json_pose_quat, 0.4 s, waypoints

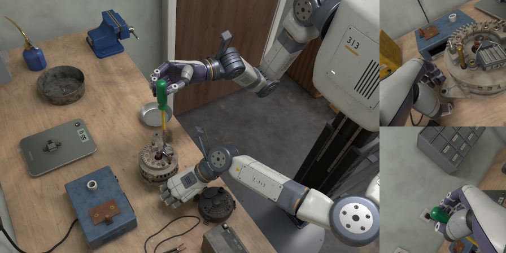R 555 -233 359, 86 52 -3, 52 -85 2, 19, tips 17 32 123, 21 67 125, 5 66 125, -12 65 123, -28 64 109. L 579 -115 52, 0 -28 -96, -100 1 0, 44, tips 15 -17 124, 21 -76 125, 4 -76 125, -12 -76 122, -28 -79 109. Base. Camera 833 280 914, -38 -52 -77, -85 53 6
{"right": {"position": [0.555, -0.233, 0.359], "rotation": [0.181, -0.688, -0.200, -0.674], "gripper": 0.019, "thumb": [0.017, 0.032, 0.123], "index": [0.021, 0.067, 0.125], "middle": [0.005, 0.066, 0.125], "ring": [-0.012, 0.065, 0.123], "little": [-0.028, 0.064, 0.109]}, "left": {"position": [0.579, -0.115, 0.052], "rotation": [0.101, 0.695, -0.705, 0.099], "gripper": 0.044, "thumb": [0.015, -0.017, 0.124], "index": [0.021, -0.076, 0.125], "middle": [0.004, -0.076, 0.125], "ring": [-0.012, -0.076, 0.122], "little": [-0.028, -0.079, 0.109]}, "base": [0.000, 0.000, 0.000]}

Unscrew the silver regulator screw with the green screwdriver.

{"right": {"position": [0.558, -0.232, 0.358], "rotation": [0.249, -0.663, -0.270, -0.652], "gripper": 0.004, "thumb": [0.018, 0.057, 0.113], "index": [0.021, 0.053, 0.121], "middle": [0.005, 0.057, 0.121], "ring": [-0.013, 0.062, 0.122]}, "left": {"middle": [0.004, -0.077, 0.125], "ring": [-0.012, -0.077, 0.122]}}
